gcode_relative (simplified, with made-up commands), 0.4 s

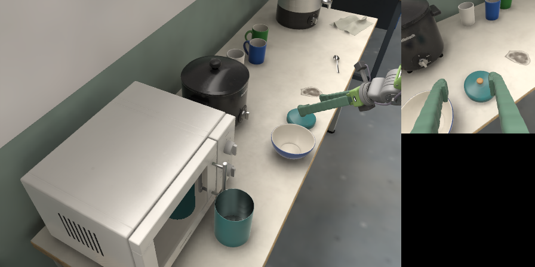R 832 -54 133, 69 26 -68, 33 -94 -3, 89. Camera -12 581 949, 70 -18 -69, -27 -96 -1

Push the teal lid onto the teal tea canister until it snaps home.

G91 G1 X17.7 Y-21.0 Z-19.8 A-1.7 B1.6 C-5.3 S89.3
